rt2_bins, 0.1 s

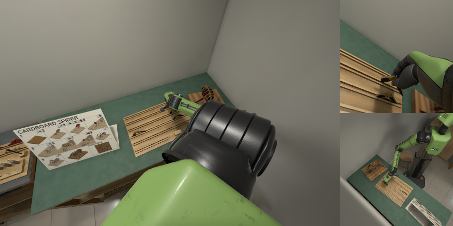R 422 -466 141, 9 -13 -99, 82 -56 15, 1, tips 15 40 125, 23 56 126, 6 56 125, -10 44 55. Base. Head -52 58. Camera 91 -56 862, 33 -42 -85, -79 -62 0

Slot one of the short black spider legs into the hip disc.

0 116 119 131 133 123 127 255 128 128 128 128 128 128 128 128 128 128 128 128 128 128 128 128 128
